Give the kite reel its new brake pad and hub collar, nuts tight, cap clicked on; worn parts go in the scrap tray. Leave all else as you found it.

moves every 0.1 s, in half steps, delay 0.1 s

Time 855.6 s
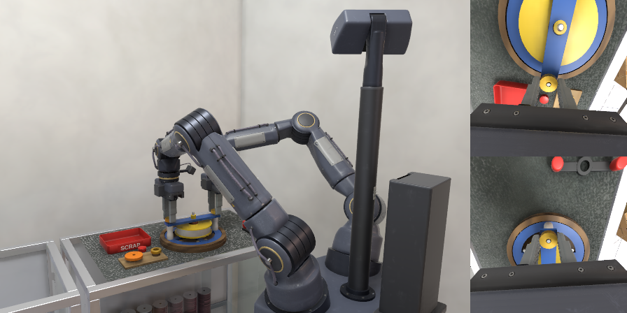C510 R486610579501600500569500427029e562537591 L450610556500600500569500428028e480529487

R502500500500378500500e498526524 L502498500500378502500
R502500500500378500500 L502498500500378500500
R502500500500378500500e498528522 L502498500500378500500
R502500500500376500500 L502498500500378500500
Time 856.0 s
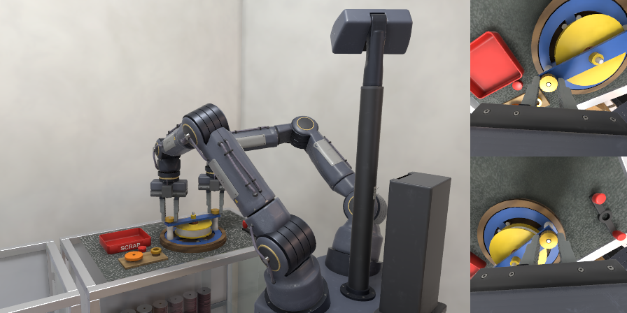C510 R486610579500600501600500509029e562542595 L450610556500600500600500509028e485526490

R502500498500376500500e495528520 L502498500500376500500
R502500498500376500500 L502498500500376500500
R502498498500378500500e493528519 L502498500500378500500
R502498498500376500500 L502498500500376500500
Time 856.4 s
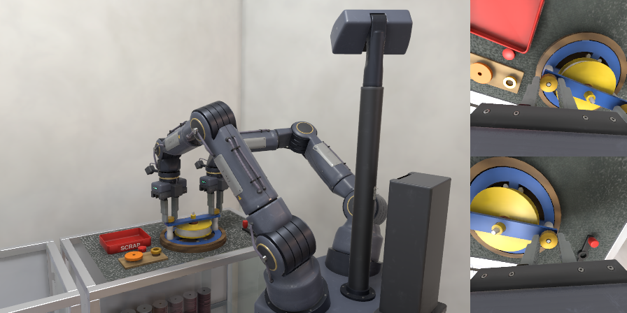C510 R486610579500600501556500583029e561547599 L450610556500600500556500583028e489525493

R500498498500376500500 L502498498500376500500
R502498498500376500500e491528515 L502498498500376500500
R502498498500378500500 L502498498500378500500
R502500498500380500500e493528513 L502498498498380500500
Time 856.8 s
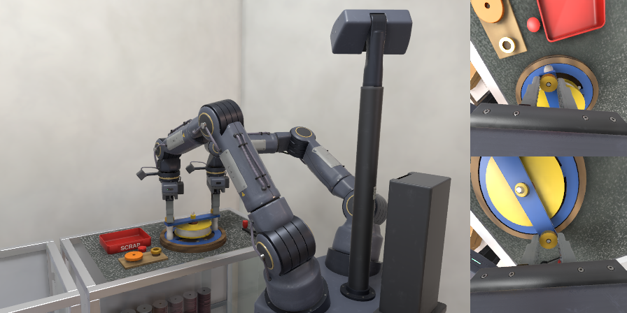C510 R486610579500600500469500595029e561552603 L450610556500600500468500595028e494523497

R502498498500378500500 L502498498498378500500
R502498496500376500500e491530511 L502498498500376500500
R502498496500374500500 L504498498500376500500
R502498498500384500510 L504498498500384500510
